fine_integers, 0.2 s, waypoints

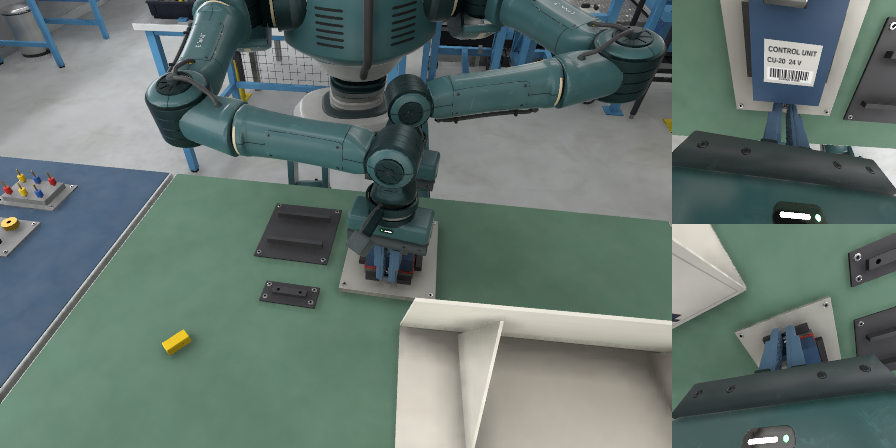R 482 -5 892, 1 0 -100, -39 -92 0, 8. L 344 35 893, -1 0 -100, -39 -92 0, 8. Base. Camera 910 -93 1400, -73 2 -68, 6 100 -3
48164,-519,89237,-30778,6220,-178,774,34432,3473,89266,30768,-6253,-173,786,0,0,0

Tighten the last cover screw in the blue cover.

47907,-876,89237,-28326,13617,-179,0,34764,3720,89267,28311,-13648,-39,0,-8,-8,-1
